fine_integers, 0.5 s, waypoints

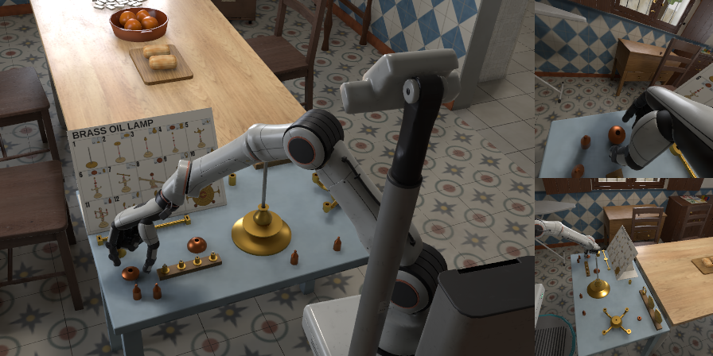R 477 559 794, -27 14 -95, 50 87 -1, 39, tips 22 25 177, 21 108 178, 9 62 105, -14 57 94, -31 55 84. Camera -686 578 1975, 75 -24 -62, -27 -96 5
47745,55853,79422,-7297,-27386,-939,3893,2163,2475,17685,2118,10822,17810,885,6174,10497,-1417,5678,9399,-3056,5531,8435

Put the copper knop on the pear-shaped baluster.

47282,56396,77222,-7422,-27362,-1086,3857,2159,2478,17685,2115,10806,17807,884,6181,10515,-1425,5768,9349,-2976,5503,8390
